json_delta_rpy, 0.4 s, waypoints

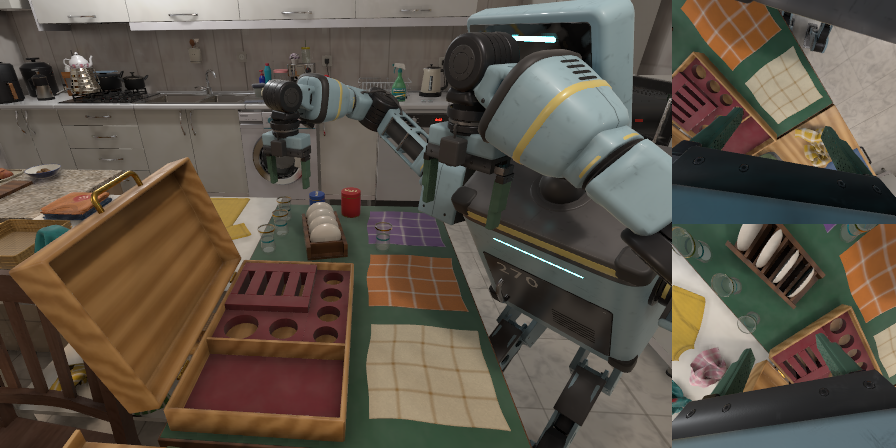R 394 -539 1041, -1 1 -100, -46 89 1, 86. L 361 -57 1137, 0 0 -100, 0 100 0, 110. Base. Camera 827 260 1386, -52 -72 -46, -81 59 -1

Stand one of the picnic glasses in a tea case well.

{"right": {"position": {"x": 27.9, "y": -61.2, "z": -35.9}, "rotation": {"roll": -0.6, "pitch": -0.2, "yaw": 14.6}, "grip": 0.70}, "left": {"position": {"x": 0.1, "y": 0.0, "z": 0.0}}, "base": {"forward": 0.0, "left": 0.2, "turn_left": 0.0}}
